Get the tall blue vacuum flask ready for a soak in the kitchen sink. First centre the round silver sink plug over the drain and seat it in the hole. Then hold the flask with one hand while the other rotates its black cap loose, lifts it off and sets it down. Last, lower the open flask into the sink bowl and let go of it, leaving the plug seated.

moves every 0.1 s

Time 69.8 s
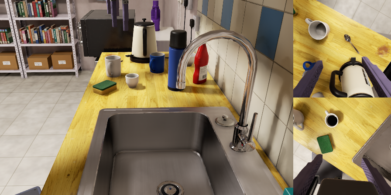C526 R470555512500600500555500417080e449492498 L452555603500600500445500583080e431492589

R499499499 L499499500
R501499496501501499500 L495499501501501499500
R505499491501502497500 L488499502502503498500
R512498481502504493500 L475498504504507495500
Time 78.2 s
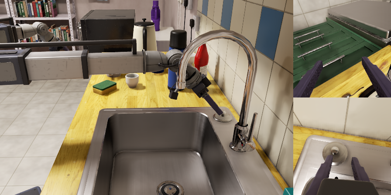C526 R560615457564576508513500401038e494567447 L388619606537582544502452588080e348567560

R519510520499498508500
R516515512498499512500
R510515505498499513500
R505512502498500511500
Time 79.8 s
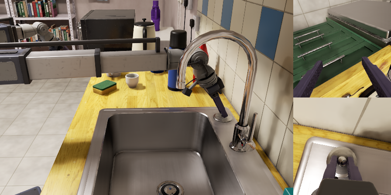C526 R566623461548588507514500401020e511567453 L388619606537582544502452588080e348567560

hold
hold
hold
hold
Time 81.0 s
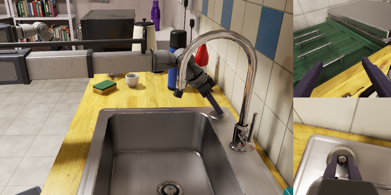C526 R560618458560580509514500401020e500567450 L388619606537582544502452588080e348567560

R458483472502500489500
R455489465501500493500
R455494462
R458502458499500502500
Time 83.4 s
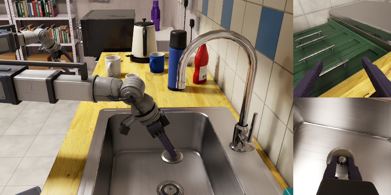C526 R516632414547588507514500401020e462575413 L388628606537582543502453588080e348575560

R499529500e503525501 L500529500e502525502
R500528500e501524501 L500528500e501524501
R500529500500500498500e502525501 L500529500e501525501
R500528500e501525501 L499528500e501525500
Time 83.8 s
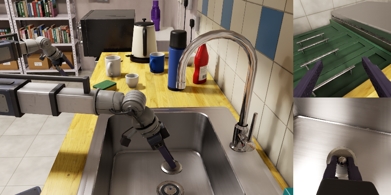C526 R516642414546588507514500401020e462586413 L388639606536583542502454589080e349586561

R500528500e500525501 L500528500e501525500
R500528500e500525500 L500528500e500525500
R500528500e501525500 L500528501e501525501
R499527500e500525500 L500527501e500525500
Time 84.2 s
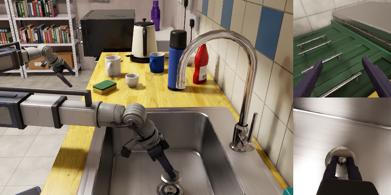C526 R516652414546588507514500401020e462596413 L388649606536583542502454589080e349596561

R499527500e499524500 L499527500e500524500
R499524500e498525500 L499524500e499525498
R500518500e497521500 L500519500e498521497
R500510500e498512500 L500510500e499512498
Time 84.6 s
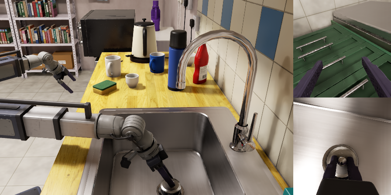C526 R516661414548587507514500401020e461605413 L388657606537582544502453588080e348605560

hold
hold
hold
hold
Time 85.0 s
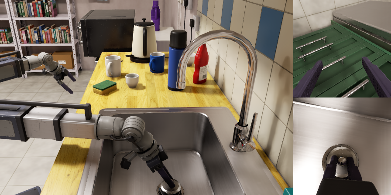C526 R516661414548588507514500401020e461606413 L388657606537582544502452588080e348606560

R499499502
hold
R500499502
R500499501
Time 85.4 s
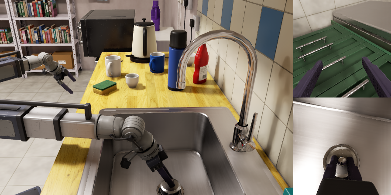C526 R516661415548588507514500401020e461606414 L388657606537582544502452588080e348606560

hold
hold
hold
R500501500 L500502500
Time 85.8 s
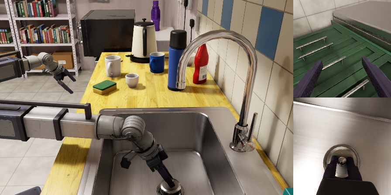C526 R516661415548588507514500401020e461606414 L388657606537582544502452588080e348606560

R500507500e500509500 L500508500e500509500
R500514500e500515500 L500515500e500515500
R500517500e500518500 L500517501e500518500
R500513500e500514500 L499513501e500514500
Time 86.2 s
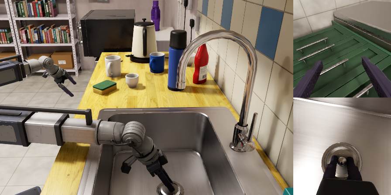C526 R516666415548587507514500401020e461611414 L388663606537582544502452588080e348611560

hold
L500501500
hold
hold
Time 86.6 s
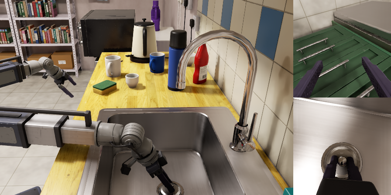C526 R516667415549587507514500401020e461612414 L388664606537582544502452588080e348612560

hold
R499502500500500501512
hold
hold
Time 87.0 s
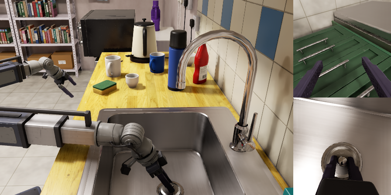C526 R516667415549587507514500401026e461612414 L388664606537582544502452588080e348612560

hold
hold
hold
hold
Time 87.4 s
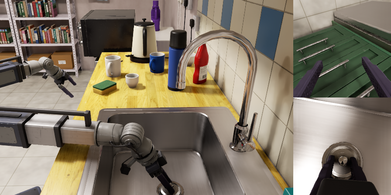C526 R516667415549587507514500401031e461612414 L388664606537582544502452588080e348612560

hold
R501500499 L501498500
R501496499e502495500 L501494500e500495499
R500490499e502489500 L500488500e500489499
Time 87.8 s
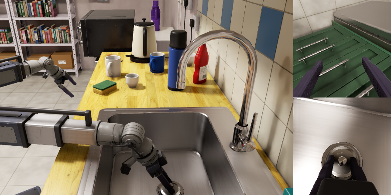C526 R516666415548587507514500401032e461612414 L388663606537582544502452588080e348612560

R500482500e501482500 L499481500e500482499
R499475500e499478500 L499475500e499478498
R500469500e497475500 L500470500e498475497
R500468500e496475500 L500468500e498475497
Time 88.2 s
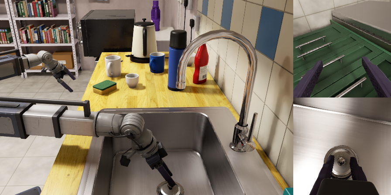C526 R516657415549587507514500401032e461604414 L388653606538581544501452588080e348604560

R500468500e497475500 L500468500e498475497
R500470500e499476500 L500471500e500476499
R500470501e499475500 L500470500e500475499
R500470501e500475501 L500471500e500475500
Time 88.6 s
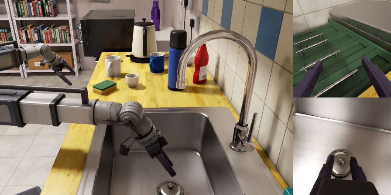C526 R516647415550586507514500401032e460594414 L388643606538581545501451587080e348594559

R499470501e499475501 L500470500e499475499
R499471500e500475500 L500471501e500475500
R500471500e500475500 L500471501e500475500
R500471500e500476500 L499472500e500476500
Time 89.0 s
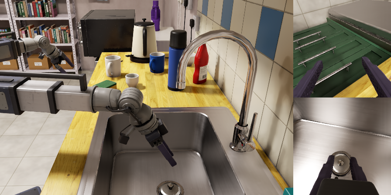C526 R516637415550587507514500401032e460584414 L388633606538581545501451587080e348584559

R500471500e500476500 L499472500e500476499
R500470500e499476500 L499471500e499476499
R500471500e500475500 L500472501e500475500
R500476500e503475501 L500476500e502475502
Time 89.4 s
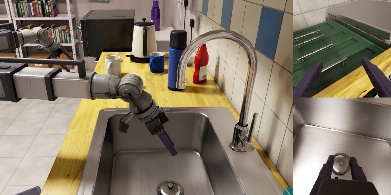C526 R516627415549587507514500401032e460574414 L388623606538581544501452587080e348574559

R499482500e504481501 L500483500e503481502
Re502490501 L500491500e501490501
Le500498500
hold
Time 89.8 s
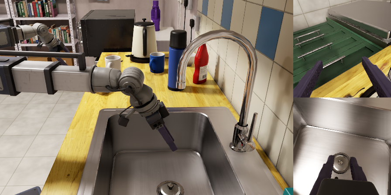C526 R516624415548587507514500401032e461569414 L388620606538582544501452588080e348569560

R500499500
hold
hold
R500497508500499499540 L500499500501502502500
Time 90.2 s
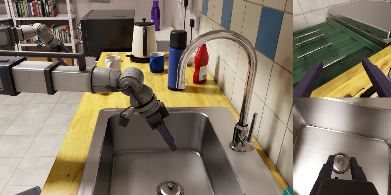C526 R516624415548587507514500401032e461569414 L388620606538582544502452588080e348569560

R500495518501497497540 L500499500502505503500
R499492535503494495540 L500499501504509505500
R499489547505491492540 L499499501505513507500
R498486556505489491534 L499499500507515508500
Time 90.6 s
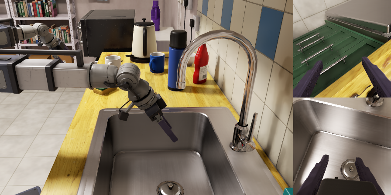C526 R516621429554583515523503403059e458569420 L388620606537582544517448584080e348569560

R498485559505489490500 L499499500507516509500
R498484560506489490500 L500500500507517509500
R499483560506489490500 L500500500507517509500
R498482560506489490500 L500499500507517509500
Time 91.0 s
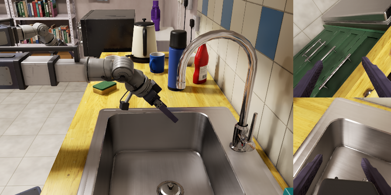C526 R516615452561574529538505408080e453569432 L388620606537582543541444572080e348569560

R498481560506488489500 L500499500508516509500
R497480560506488489500 L500499500508517509500
R498480559506489490500 L500499500507517509500
R497480560506489490500 L499500500507517509500
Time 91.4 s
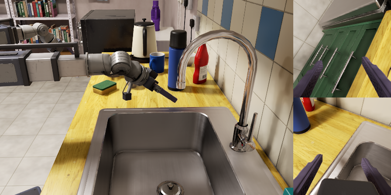C526 R516608476565562543552505415080e451569444 L388620606537582543563443553080e348569560

R497479560506489490500 L500500501507516509500
R497478559506488490500 L500499500507516509500
R497478559506488490500 L500499500508516509500
R497478558506489490500 L500499500507516508500
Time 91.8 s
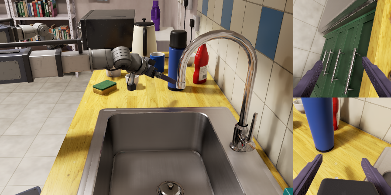C526 R515600499565550557565503424080e451569455 L388620606537582544579447532080e348569560

R496479555506490490500 L500499500507515508500
R497483542504492492500 L499499500505512506500
R498488528503494495500 L500499500503508504500
R499493513 L500499500501504502500
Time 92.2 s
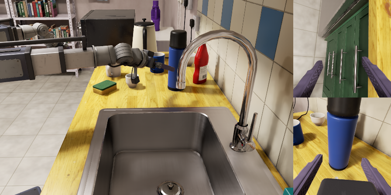C526 R515595514563541566572500431080e452569465 L388620606537582543586452517080e348569560

R499497505
hold
hold
hold
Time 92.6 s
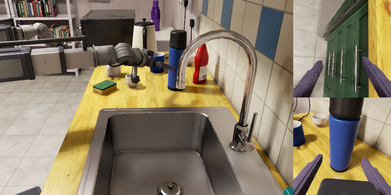C526 R515594515563541566573500431080e452569465 L388620606537582543586452516080e348569560

hold
hold
R500499499
hold
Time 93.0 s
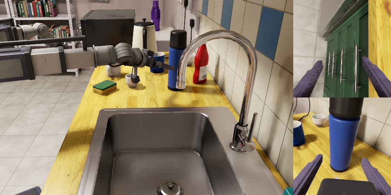C526 R515594515563541566573500431080e452569465 L388620606537582543586452516080e348569560

hold
hold
R505499506
R510499512
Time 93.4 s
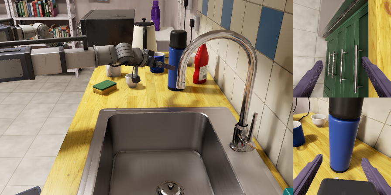C526 R516594516563541566572500431080e452569466 L388620606537582543586452516080e348569560

R518499521
R522499527
R524499528
R521499525
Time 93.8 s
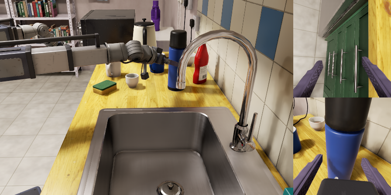C526 R525594525563541566573500431080e461569474 L388620606537582543586452516080e348569560

R519499522
R517498519
R514498515
R510499511
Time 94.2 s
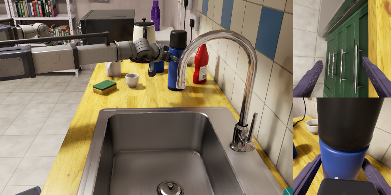C526 R531594532563541566572500431080e468569481 L388620606537582543586452516080e348569560

R505499506
hold
hold
R499499499500500500460
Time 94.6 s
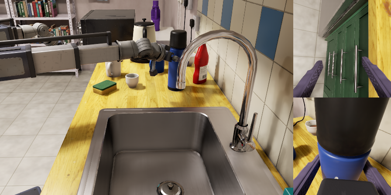C526 R532594533563541566573500431080e470569482 L388620606537582543586452516080e348569560

R499499500500500500460
R500499500500500500460
hold
R500499499500500500460
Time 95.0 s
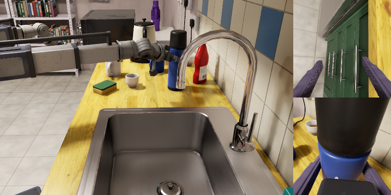C526 R532594533563541566573500431073e470569482 L388620606537582543586452516080e348569560

R500499499500500500490
R500499499500500500490
R500499500500500500490
hold
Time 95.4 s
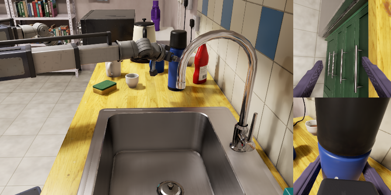C526 R532594533563541566573500431073e470569482 L388620606537582543586452516080e348569560

hold
hold
hold
R500497500 L499497500
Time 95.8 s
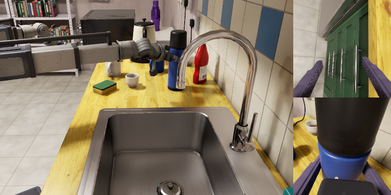C526 R532594533563541566573500431073e470569482 L388620606537582543586452516080e348569560

R500491500e500493500 L499491500e500493499
R499482500e499484500 L499483499e500484499
R499473499e499478499 L499474499e499478498
R499467499e498475498 L500468499e498475496
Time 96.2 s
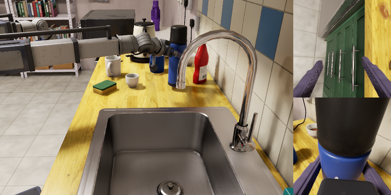C526 R532588533563540566573500431073e470564482 L388614606538582544586452516080e348564560

R499466499e498475498 L500467500e498475497
R499468499e498475499 L500469500e498475497
R499470499e499476499 L499470500499500501500e499476499
R499470499499500501500e500475499 L499470500e499475499
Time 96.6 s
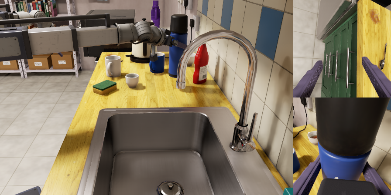C526 R532577533563539567573500431073e469553482 L388603606538581545586451515080e348553559

R499474500e500475500 L499473500e501475500
R499480500e501478501 L499480500e503478503
L500489500
hold
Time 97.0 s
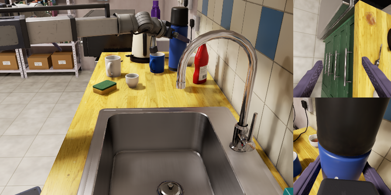C526 R532571533563540566573500431073e470545482 L388597606537582544586452516080e348545560

hold
hold
hold
R496498497498498498500 L506499495499502499500
